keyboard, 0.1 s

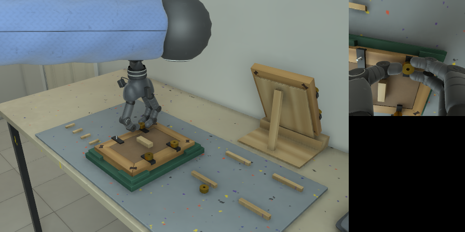R -119 552 1040, 1 100 0, 65 0 76, 14, tips 0 -20 158, 15 16 160, -15 17 160. Base. Camera 614, -1 44 90, 100 1 0

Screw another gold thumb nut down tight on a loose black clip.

> q1 x13 thumb 0 -2 1 index 0 1 1 middle 0 2 1
